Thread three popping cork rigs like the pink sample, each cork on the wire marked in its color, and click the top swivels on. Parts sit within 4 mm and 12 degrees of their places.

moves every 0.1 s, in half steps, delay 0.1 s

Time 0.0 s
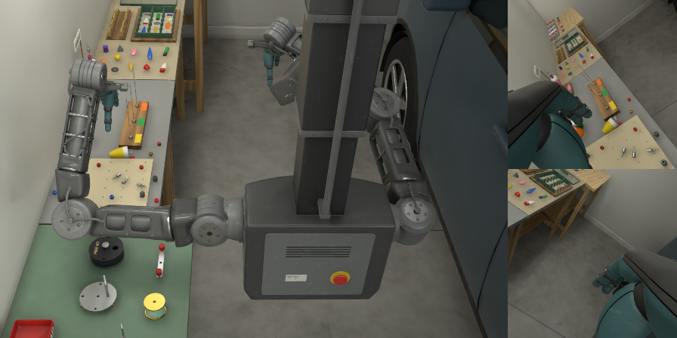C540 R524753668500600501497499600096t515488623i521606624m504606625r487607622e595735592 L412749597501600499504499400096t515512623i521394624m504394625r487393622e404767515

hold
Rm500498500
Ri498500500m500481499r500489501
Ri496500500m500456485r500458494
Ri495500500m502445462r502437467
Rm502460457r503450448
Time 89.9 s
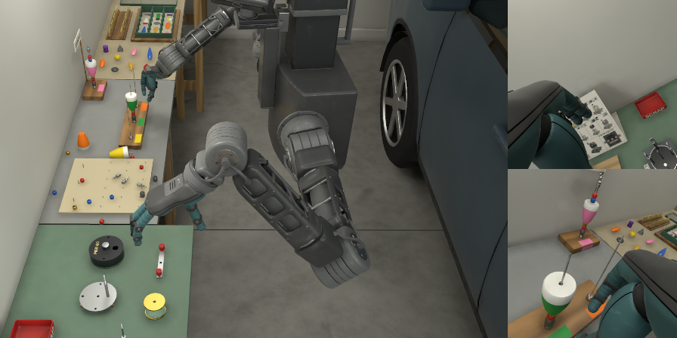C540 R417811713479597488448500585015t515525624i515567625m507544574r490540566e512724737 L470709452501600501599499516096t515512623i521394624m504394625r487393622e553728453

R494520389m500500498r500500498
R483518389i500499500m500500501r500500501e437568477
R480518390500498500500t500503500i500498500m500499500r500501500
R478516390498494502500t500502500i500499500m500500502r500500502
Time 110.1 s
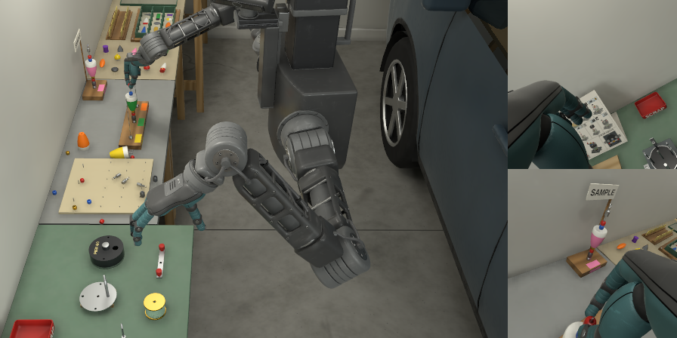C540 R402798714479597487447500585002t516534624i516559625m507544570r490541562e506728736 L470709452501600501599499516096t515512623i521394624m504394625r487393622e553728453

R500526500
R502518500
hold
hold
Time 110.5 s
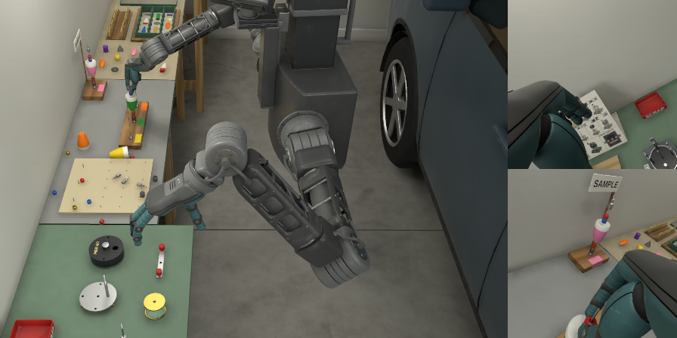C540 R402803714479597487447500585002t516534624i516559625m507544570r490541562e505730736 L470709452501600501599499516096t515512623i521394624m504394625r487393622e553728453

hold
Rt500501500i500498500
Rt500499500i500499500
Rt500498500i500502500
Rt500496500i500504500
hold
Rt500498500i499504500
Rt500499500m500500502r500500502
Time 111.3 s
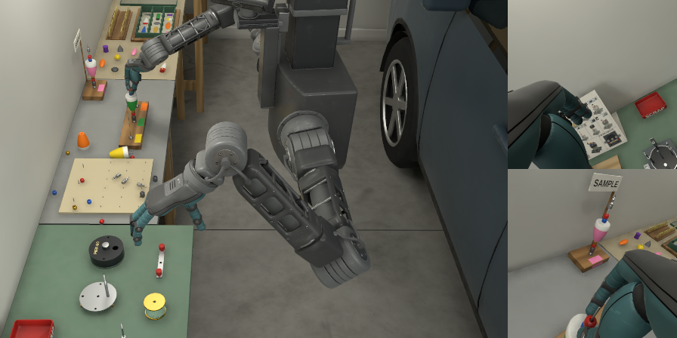C540 R402803714479597487447500585007t516531624i516563626m507543570r490541562e505730736 L470709452501600501599499516096t515512623i521394624m504394625r487393622e553728453

Rr500500503
Rt500498501m500500502r500500503
Rm499500502
Rm499500502r500500501
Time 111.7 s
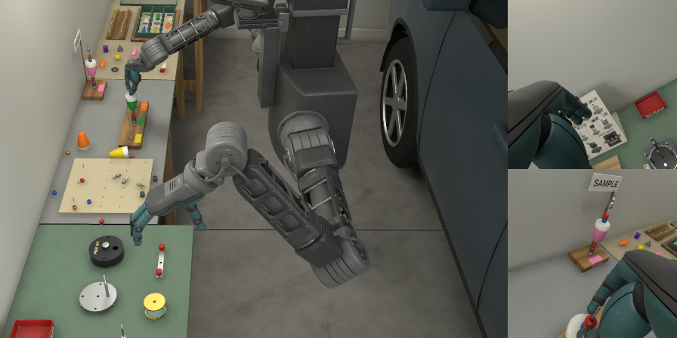C540 R402803714479597487447500585010t515529624i515565626m507543572r490540565e505730736 L470709452501600501599499516096t515512623i521394624m504394625r487393622e553728453

Rm500500502
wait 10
Re500502500
Re500502500
Re500502500
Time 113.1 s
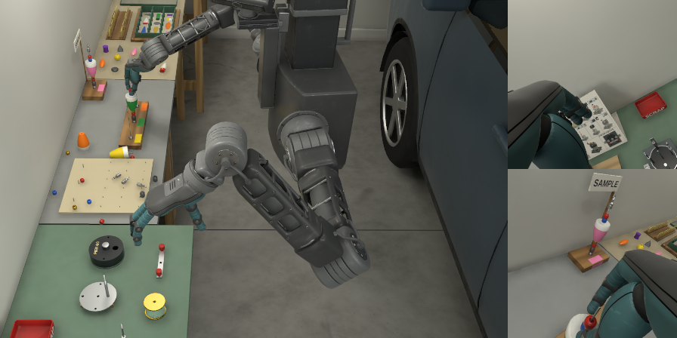C540 R402803714479597487447500585011t515528625i515565626m507543574r490540566e505730736 L470709452501600501599499516096t515512623i521394624m504394625r487393622e553728453

Re502500500
Re502500500
Re500500500
Re500500500
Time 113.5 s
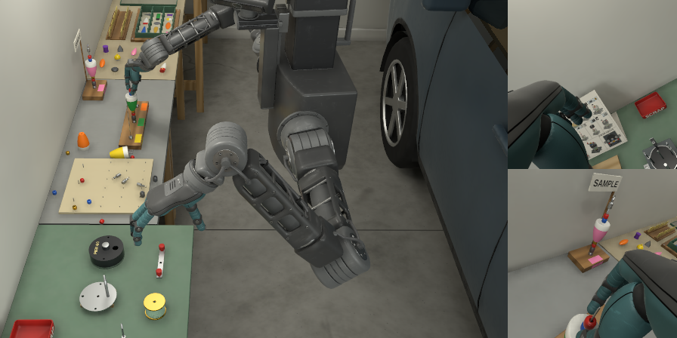C540 R402803714479597487447500585011t515528625i515565626m507543574r490540566e505730736 L470709452501600501599499516096t515512623i521394624m504394625r487393622e553728453

Re500500500
Re500500500
R500502500e500500500
Re500500500
Re500500500
Re502500500
Re502500500
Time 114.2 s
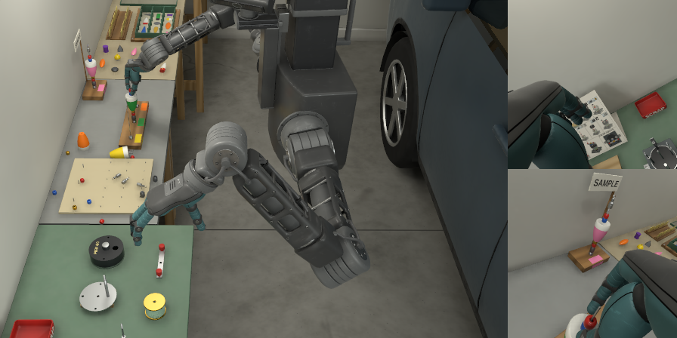C540 R402803714479597487447500585011t515528625i515565626m507543574r490540566e505730736 L470709452501600501599499516096t515512623i521394624m504394625r487393622e553728453

Re500500500
R500500502e500500500
Re500500500
Re500500500
Re500500500
Re500500500
Re500500500
Re500500500
Re500500500
Re500502500
Rt500499500i500501500e500502502
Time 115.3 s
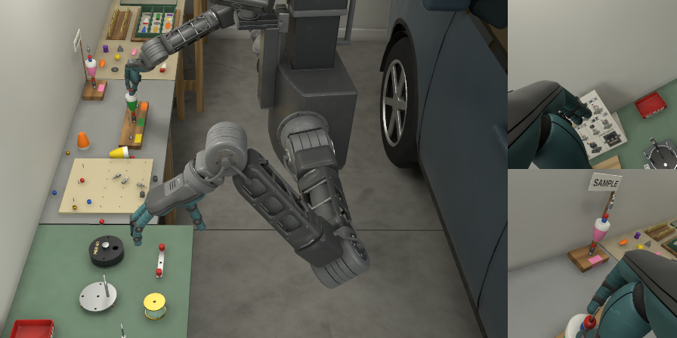C540 R402803714479597487447500585011t515528625i515565626m507543574r490540566e505730736 L470709452501600501599499516096t515512623i521394624m504394625r487393622e553728453

R506498501e504496501
R515496503
R529496501
R538498487
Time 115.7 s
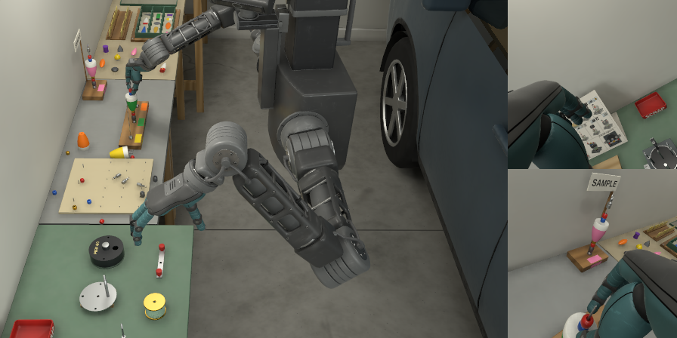C540 R404803715479597487447500585012t515527625i515566626m507543574r490540566e506729736 L470709452500600501599499516096t515512623i521394624m504394625r487393622e553728453

R544506453498506502500
R546516418498514502500
R545524400499524504500e464534492
R542528399499532504500
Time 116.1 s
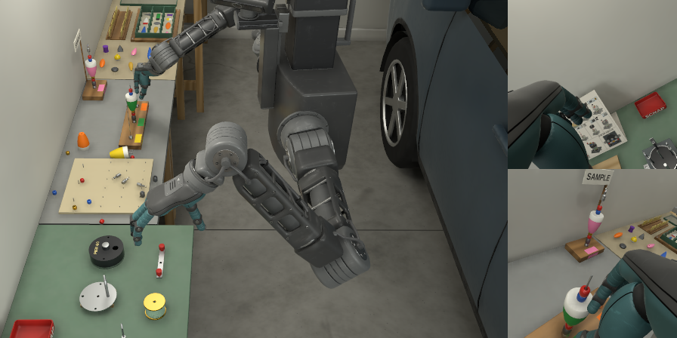C540 R412804706477597488451500587013t515527625i515566626m507543574r490540566e508728737 L470709452501600501599499516096t515512623i521394624m504394625r487393622e553728453

R543532401499534506500e449576477
R543532401499534506500e471636465
R550542395497538507500e513736426
R559552381495544507500e568834353
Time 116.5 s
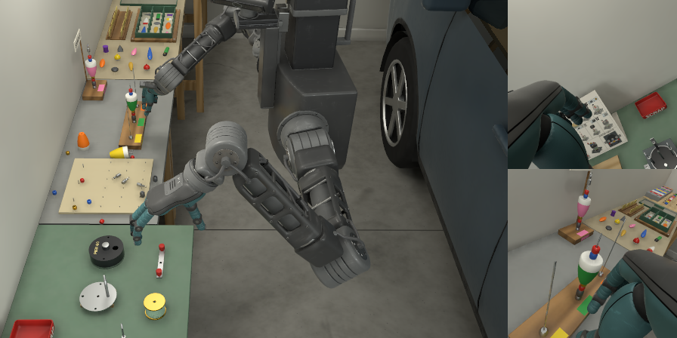C540 R419808688472596492468498595013t515527625i515566626m507543574r490540566e499740733 L470709452500600501599499516096t515512623i521394624m504394625r487393622e553727453

R572556383495550507500e626874261
R584562395494556503500e688860144
R594568401498552498500e704778118
R603578399e677688174
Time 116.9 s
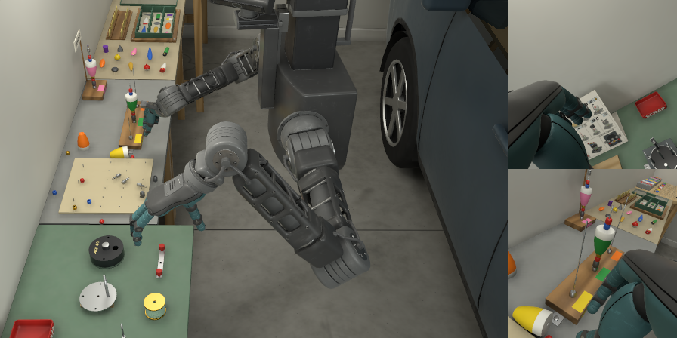C540 R421813665464593491476500597013t515527625i515566626m507543574r490540566e505783712 L470709451501600501599499516096t515512623i521394624m504394625r487393622e553728453

R610590392e648618235
R598588384e604562306
R558568398e553522389
R513544437e512504457
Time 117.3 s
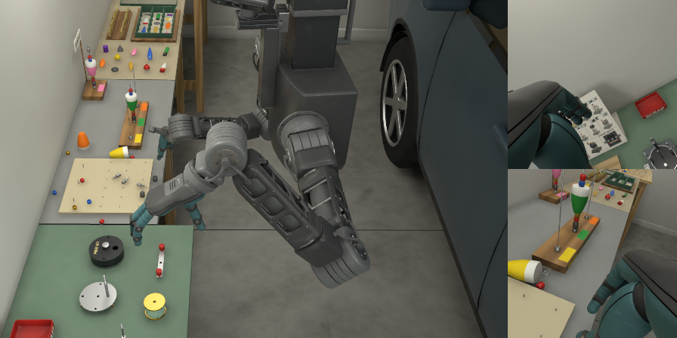C540 R437827647466594498496501600013t515527625i515566626m507543574r490540566e528807670 L471709451501600500599499516096t515512623i521394624m504394625r487393622e553728453

R495530472
R495524485
hold
hold
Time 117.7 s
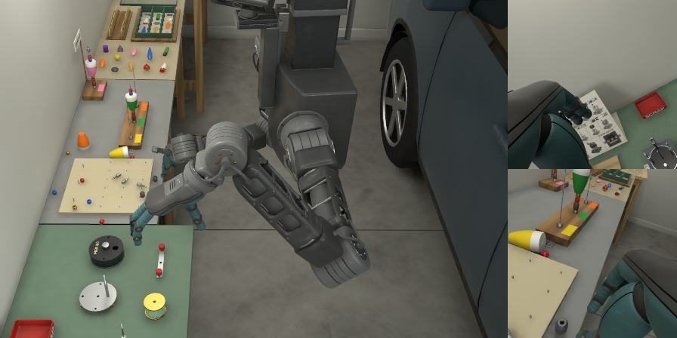C540 R439834639466594499497500600013t515527625i515566626m507543574r490540566e530808664 L470709452501600501599499516096t515512623i521394624m504394625r487393622e553728453

hold
R500500500
R498502500
R490506500
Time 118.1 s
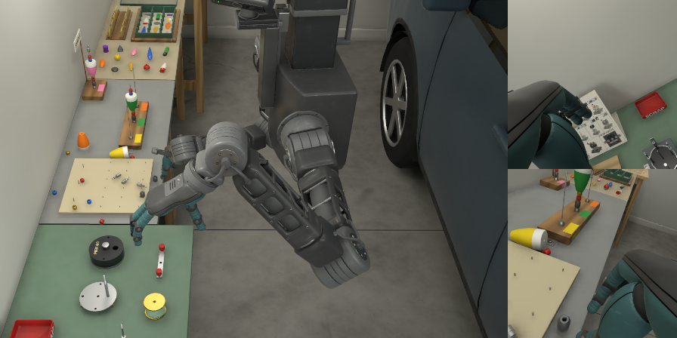C540 R438834638466594499496500600013t515527625i515566626m507543574r490540566e530808664 L470709452501600501599499516096t515512623i521394624m504394625r487393622e553728453

R480510500
R469518500
R465524500
R476526500
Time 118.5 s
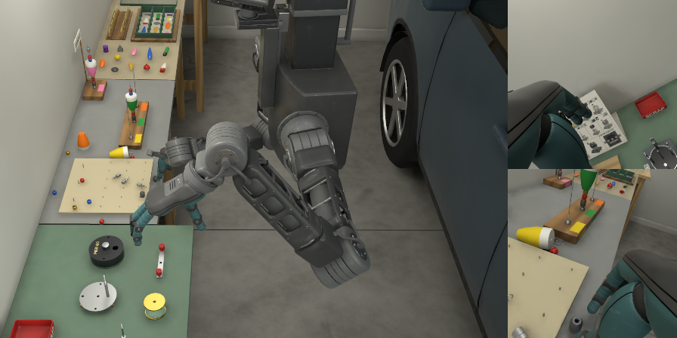C540 R434837638466594499496500600013t515527625i515566626m507543574r490540566e527808663 L470709452501600501599499516096t515512623i521394624m504394625r487393622e553728453

R490522500
R498516500
R500510500
R500504500500502500500
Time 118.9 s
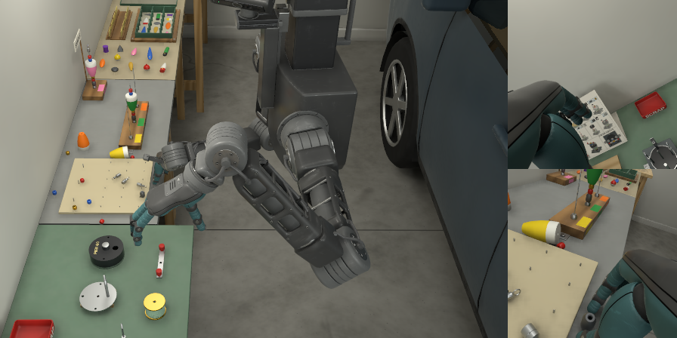C540 R431841638466594499496500600013t515527625i515566626m507543574r490540566e525808662 L470709452501600501599499516096t515512623i521394624m504394625r487393622e553728453

hold
R500500500
hold
Rt499506500i500494500
hold
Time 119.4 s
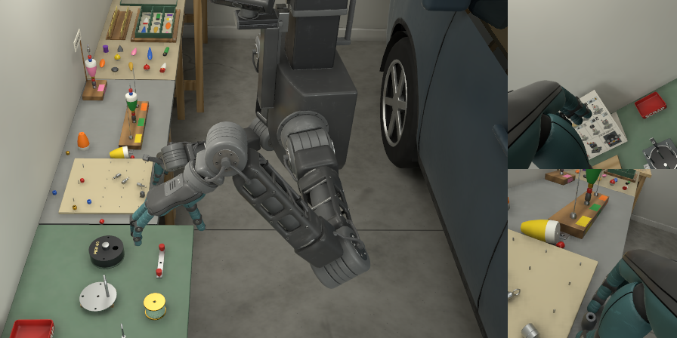C540 R431842638466594499497500600012t515527625i515566626m507543574r490540566e525808661 L470709452501600501599499516096t515512623i521394624m504394625r487393622e553728453

Rt500506500i501493500
Rt500506500i501493500
R500502500t500503499i500497499
Rt500505498i500495498m500500498r500500499
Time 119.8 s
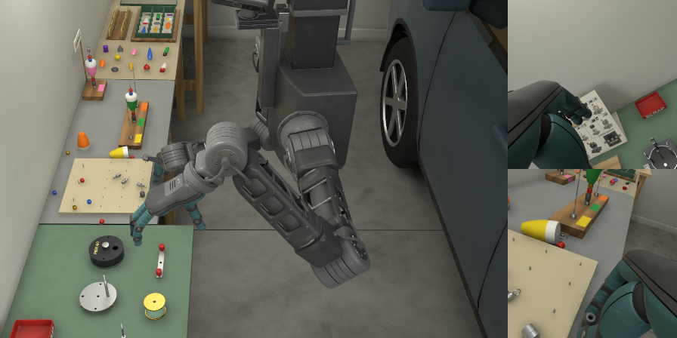C540 R431842638466594499497500600004t515532625i516560627m507543574r490540566e525808661 L470709452501600501599499516096t515512623i521394624m504394625r487393622e553728453

Rm500500497r500500497
Rt500508498i501493498m500500497
Rm500500497r500500497
hold
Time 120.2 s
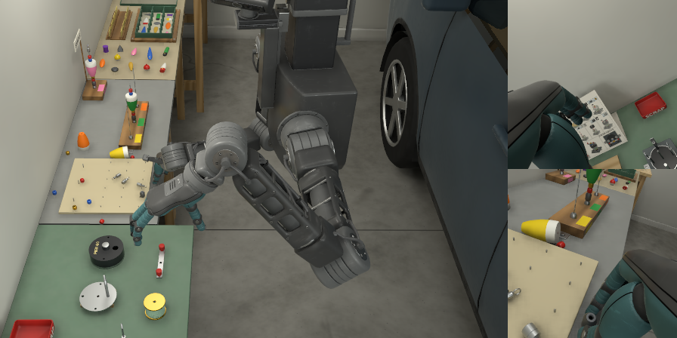C540 R431842638466594499497500600004t515532625i516559626m507544571r490540563e525808661 L470709452501600501599499516096t515512623i521394624m504394625r487393622e553728453

hold
R501494504
R499486508
R495472519e495498517
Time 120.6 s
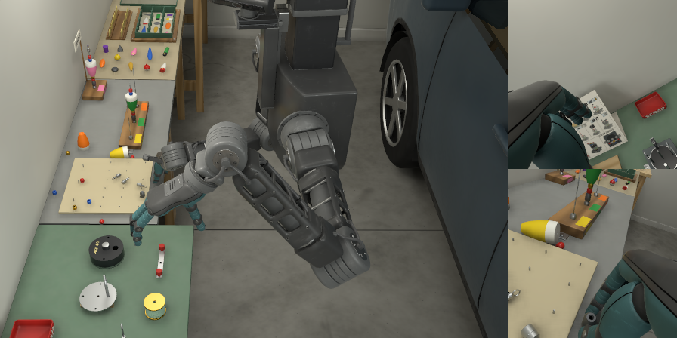C540 R431841639466594499497500600003t514533625i516559626m507544570r490540562e525808661 L470709452501600501599499516096t515512623i521394624m504394625r487393622e553728453

R490462534500498500500
R483454562500494500500t503507499m500500499r500501499
R480452587500490500500
R478454602500486500500e505488572
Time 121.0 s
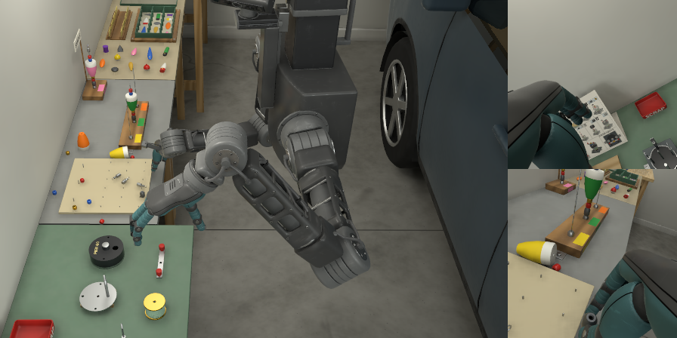C540 R429833648466594498494500600003t515533625i516559626m507544569r490541561e524808666 L470709451500600501599499516096t515512623i521394624m504394625r487393622e553728453

R479458606500484500500e506484578
R481460607500484500500e510480577
R483460607500484502500
R483458607500482502500
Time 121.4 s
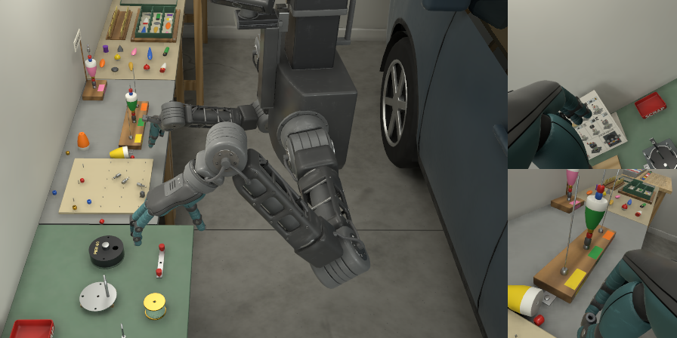C540 R424824670467594494483500599004t515533625i516559626m507544569r490541561e526804682 L470709452500600501599499516096t515512623i521394624m504394625r487393622e553728453

R485460606500482500500
R487458606502484500500e514470565
R487458606502484500500e513466561
R485458606500484500500e512466555
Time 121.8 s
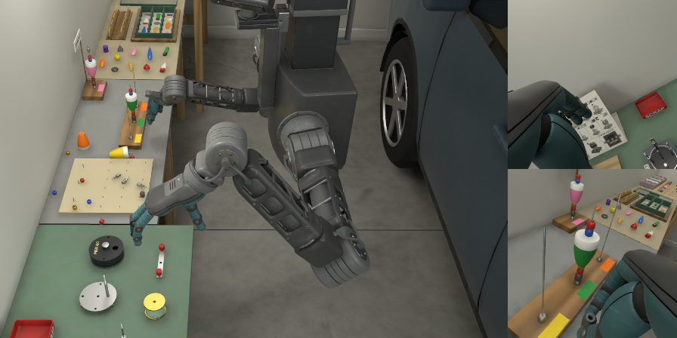C540 R421816692467594490471500596004t515533625i516559626m507544569r490541561e529799695 L470709451500600501599499516096t515512623i521394624m504394625r487393622e553728453

R485458605500484502500e509468549
R485456605500482502500e504468546
R484454603500482500500e498468543
R482452603500484500500e490466543
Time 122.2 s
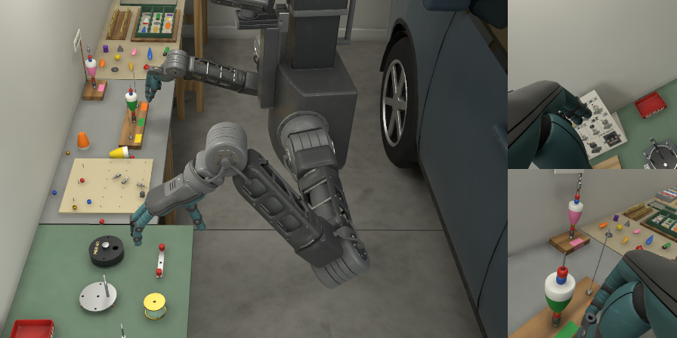C540 R418807713469594486459500591004t515533625i516559626m507544569r490541561e530792706 L470709452501600501599499516096t515512623i521394624m504394625r487393622e553728453

R478450602500484500500
R476448600500486500500
R472446593500488502500
R468456571
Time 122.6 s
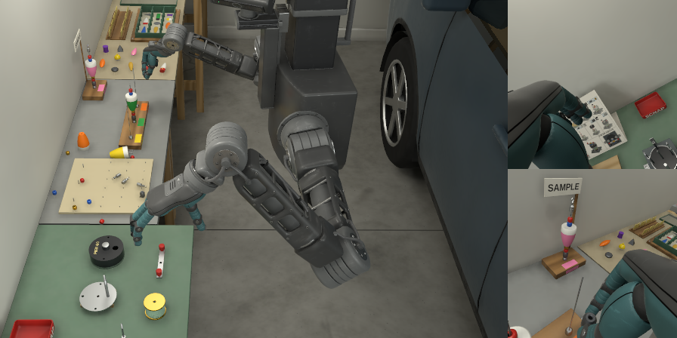C540 R413796734471594482449501586004t515533625i516559626m507544569r490541561e527785714 L470709452500600501599499516096t515512623i521394624m504394625r487393622e553728453

R466468549
R471482522
R478492504
R489498496e491490508
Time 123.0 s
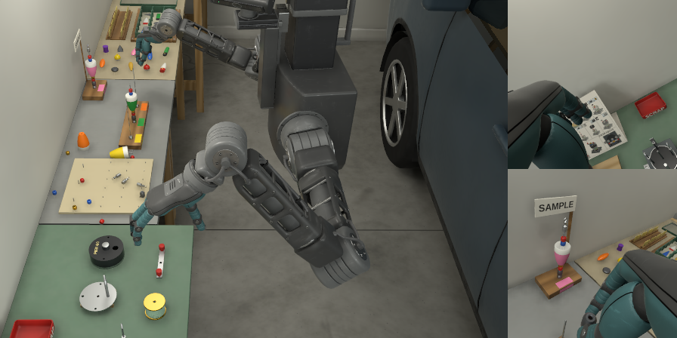C540 R407790743471594482447500585004t515533625i516559626m507544569r490541561e519780719 L470709452500600501599499516096t515512623i521394624m504394625r487393622e553728453

R496500499
hold
hold
R493500495
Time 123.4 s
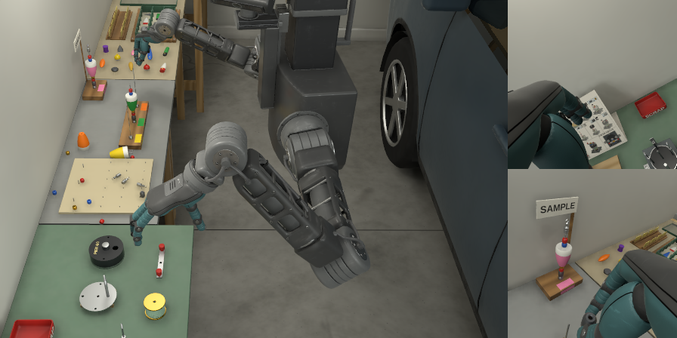C540 R406790742471594482447500585004t515533625i516559626m507544569r490541561e518778720 L470709452501600501599499516096t515512623i521394624m504394625r487393622e553728453

R486502492
R478506490
R476512490t500507498
R482514493
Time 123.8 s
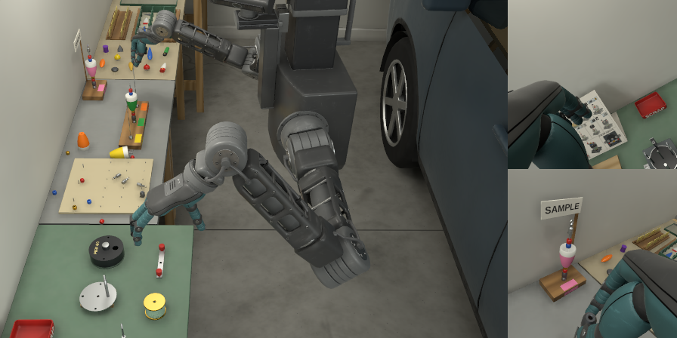C540 R403791741471594482447500585004t515533625i516559626m507544569r490541561e516778720 L470709452501600501599499516096t515512623i521394624m504394625r487393622e553728453

R493512497
R500510498
R500512500
R500518498
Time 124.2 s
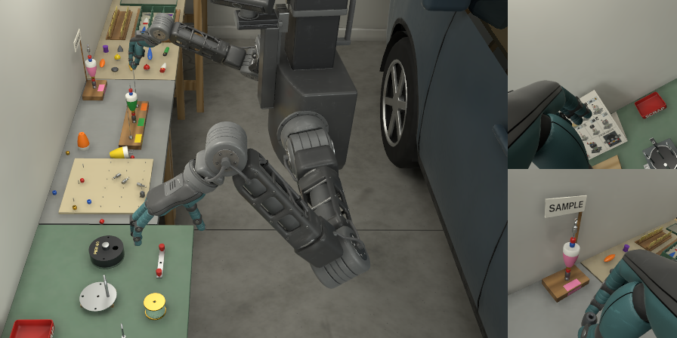C540 R401793740470594482447500585003t515533625i516559626m507544569r490541561e515778719 L470709452501600501599499516096t515512623i521394624m504394625r487393622e553728453

R502520498
hold
R500506502
R498500502
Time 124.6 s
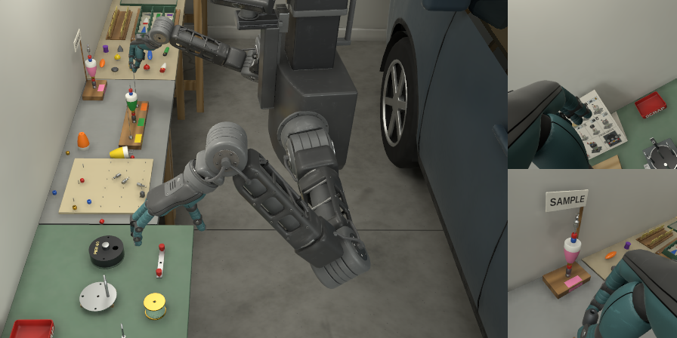C540 R401796740470594482447500585003t515533625i516559626m507544569r490541561e516779719 L471709451501600501599499516096t515512623i521394624m504394625r487393622e553728453

hold
R500502500t501508498i501496499
R500512502
R500528502
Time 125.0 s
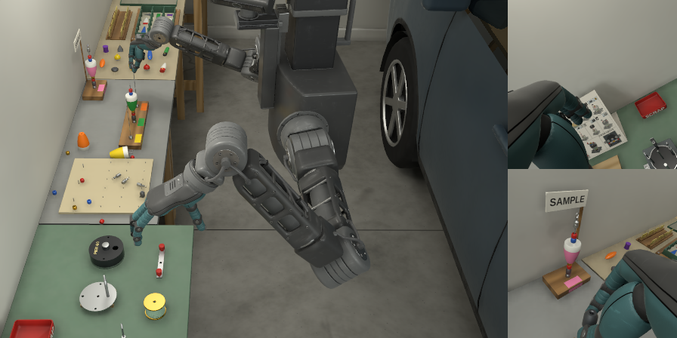C540 R401796740470594482447500585004t515532625i516558626m507544569r490541561e516779719 L470709452501600501599499516096t515512623i521394624m504394625r487393622e553728453

R500558502
R500580500
R500594500e513520481
R500594500
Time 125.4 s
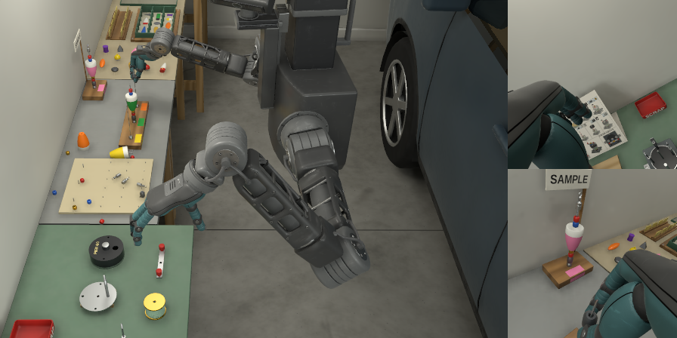C540 R401809740471594482447500585004t515532625i516558626m507544569r490541561e517783716 L470709451501600501599499516096t515512623i521394624m504394625r487393622e553728453

R500592502
R502590500
R500574500
R500556500
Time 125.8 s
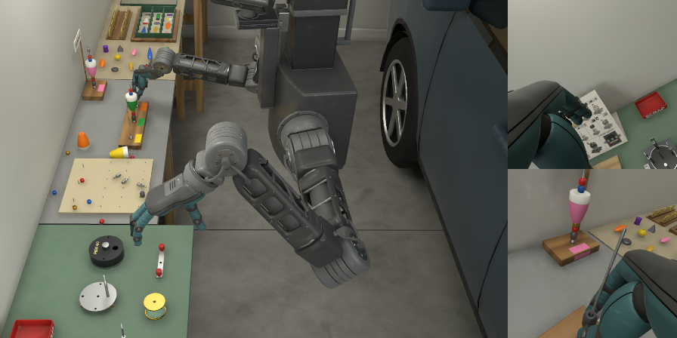C540 R401828740471594482447500585004t515532625i516558626m507544569r490541561e519787712 L470709451501600501599499516096t515512623i521394624m504394625r487393622e553728453

R500534502
R500518500
R500506500
hold
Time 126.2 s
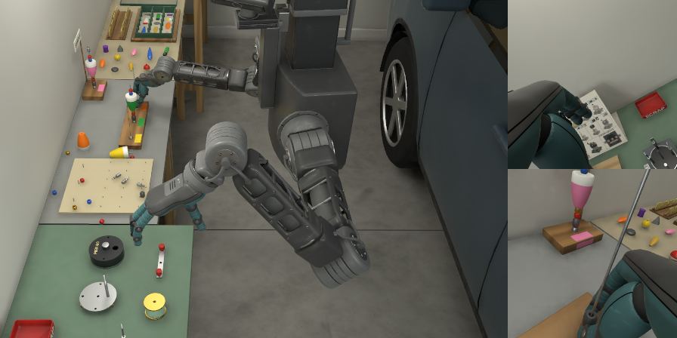C540 R401835740470594482447500585004t515533625i516558626m507544569r490541561e519789709 L470709451501600501599499516096t515512623i521394624m504394625r487393622e553728453

R500500502
hold
Rt501506498i500496499
Rt500502500i500499500
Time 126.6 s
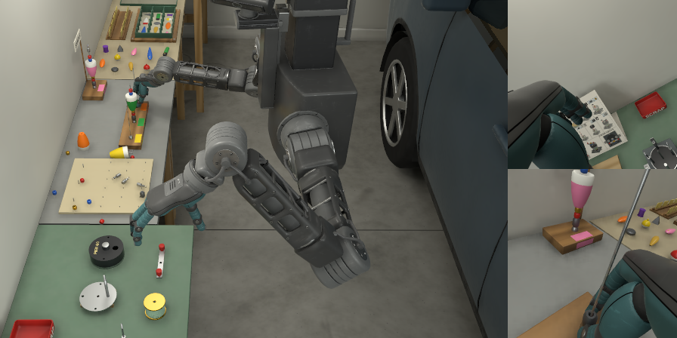C540 R401835740470594482447500585004t515533625i516558626m507544569r490541561e519789709 L470709451501600501599499516096t515512623i521394624m504394625r487393622e553728453

Rt500499500i500501500
Rt500497500i500503500
R500500500t500495500i500505500
Rt500494499i499508499m500500502r500499502
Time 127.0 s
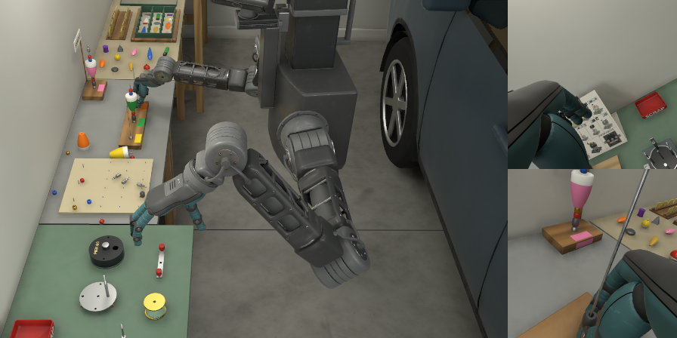C540 R401835740470594482447500585007t515530625i516560626m507544569r490541561e519789709 L470709452501600501599499516096t515512623i521394624m504394625r487393622e553728453

Rt500497499i499505499m500499503r500499504
Ri499503500m500499503r500499504
Rt500501500m500500502r500500503
Rm499500502
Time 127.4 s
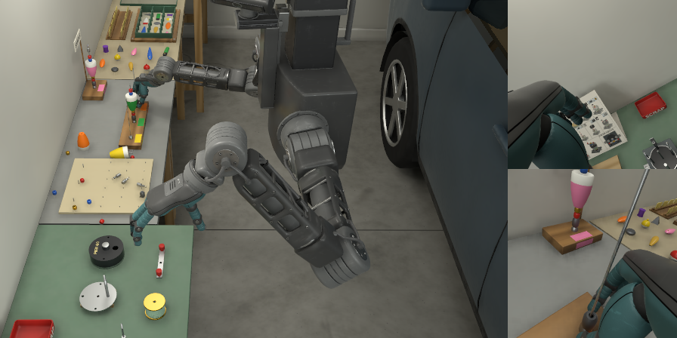C540 R401835740470594482447500585014t515526624i515567626m507543572r490540565e519789709 L470709452501600501599499516096t515512623i521394624m504394625r487393622e553728453

Rr500500501
Rm500501502
hold
Rt500502500i500498500
R504498501t500501500
R513496504t500501500
R528492499
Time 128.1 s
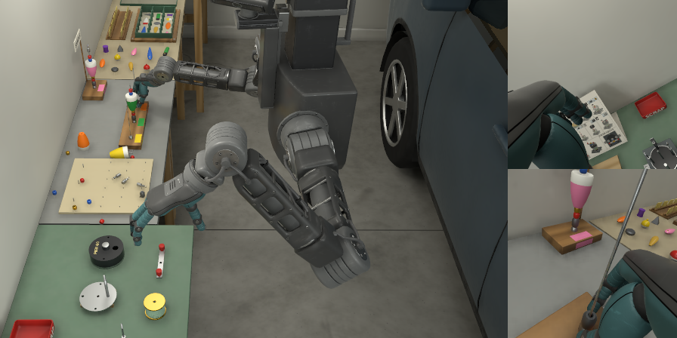C540 R402834740470594482447500585012t515528624i515566626m507544574r490540566e519789709 L470709452500600501599499516096t515512623i521394624m504394625r487393622e553728453

R540490484e542498506
R545486449
R544484417
R539486395
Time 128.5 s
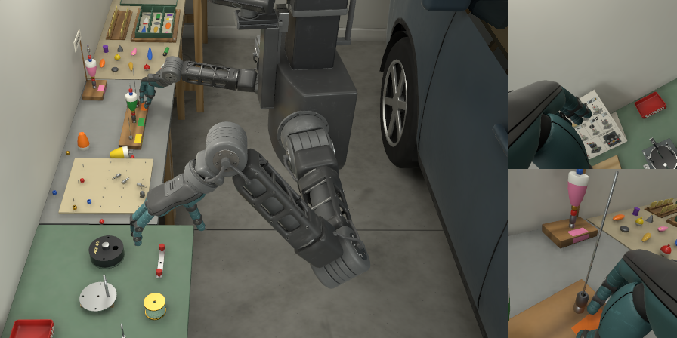C540 R410832734470594482447500585011t515528624i515565626m507544574r490540566e527789709 L470709452501600501599499516096t515512623i521394624m504394625r487393622e553728453

R534490390
R531492391e530518466
R528494389500498498500e525516469
R528496389e520518466
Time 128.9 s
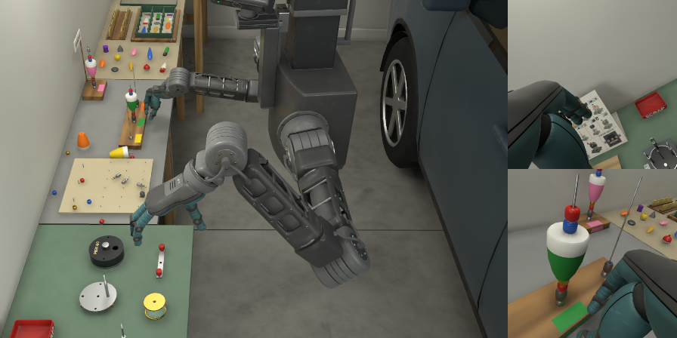C540 R417830711470594482448500585011t515528624i515565626m507544574r490540566e536794702 L470709452500600501599499516096t515512623i521394624m504394625r487393622e553728453

R528496387e517520460
R528496389e515520459
R528496389e512518457
R528496389e508518456
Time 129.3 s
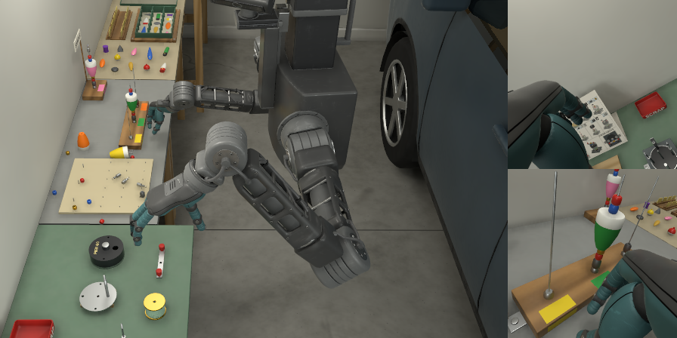C540 R423829688471594482447500585011t515528624i515565626m507544574r490540566e540798694 L470709452501600501599499516096t515512623i521394624m504394625r487393622e553728453

R528496389e506518454
R528498389e503518453
R528500389e501518451
R528500389e501516449
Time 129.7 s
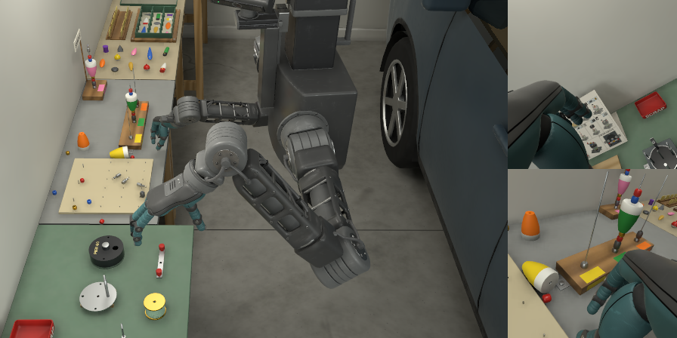C540 R430828665471594482447500585011t515528624i515565626m507544574r490540566e542802685 L470709452501600501599499516096t515512623i521394624m504394625r487393622e553728453

R528500389e495514452
R528502389e481510473
R528504389e474510478
R529508391e464508482
